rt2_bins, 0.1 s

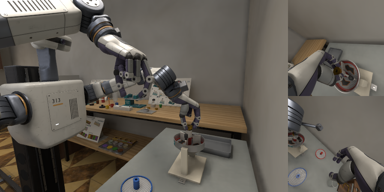R 532 -139 350, 0 0 -100, 100 0 0, 38, tips 15 20 124, 24 73 126, 6 73 125, -9 40 66, -21 39 59. L 655 114 181, 0 -1 -100, -77 -63 1, 22, tips 21 -26 125, 24 -63 126, 7 -64 125, -10 -42 57, -22 -41 52. Base. Camera 686 -458 393, -36 92 -15, 93 35 -4

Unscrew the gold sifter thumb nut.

0 128 128 128 128 128 128 154 128 128 128 128 128 128 128 128 128 128 128 128 128 128 128 128 128 128 127 128 171 239 129 124 126 128 130 127 127 131 127 128 128 125 128 127 126 128 128 128
